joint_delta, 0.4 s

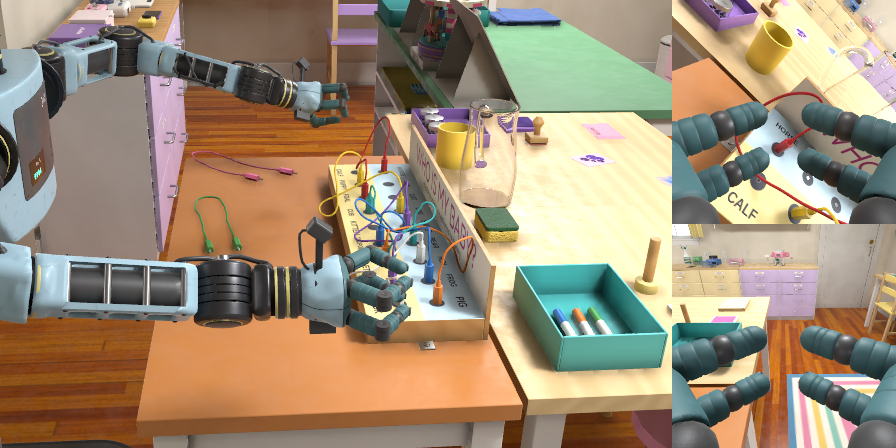R joints 110 84 -122 99 -40 -20 -139, 642 -458 226, 100 0 0, 0 -100 1, 19, tips 19 -18 109, 19 18 109, -19 18 109, -19 -18 109. L joints 86 72 -94 101 17 -44 -152, 660 427 165, 91 26 -33, 41 -71 57, 19, tips 19 18 109, 19 -18 109, -19 -18 109, -19 17 110. Torso joints 562. Base. Camera 461 -1283 696, 9 90 -42, 100 -9 2

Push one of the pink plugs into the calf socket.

R496499500499492498508499t500500500i500500500m500500500r500499500 L564505537492806310488501i500500500m500500501r500500500 T502 B500500500
